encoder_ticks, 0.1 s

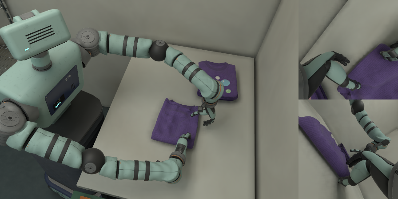R joints 72 3 -27 27 129 -71 -83, 606 119 28, 16 59 -79, -14 81 58, 43, tips 13 13 105, 18 68 105, 4 68 105. L joints 84 45 -69 52 116 -101 67, 617 244 61, -55 -11 -83, -81 -17 56, 63, tips 12 -1 105, 18 -77 106, 3 -77 105. Torso joints 223. Base. Camera 695 -429 1018, -27 55 -79, 90 44 0
2867,2084,1737,2357,3511,1242,1109,43,13,13,105,18,68,105,4,68,105,3004,2554,1265,2639,3365,901,2812,63,12,-1,105,18,-77,106,3,-77,105,223,0,0,2048

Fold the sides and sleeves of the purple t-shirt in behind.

2868,2081,1738,2351,3511,1241,1104,41,13,15,105,18,66,105,4,68,105,3004,2554,1265,2637,3365,901,2811,64,12,-1,105,18,-77,106,3,-78,105,223,0,0,2048
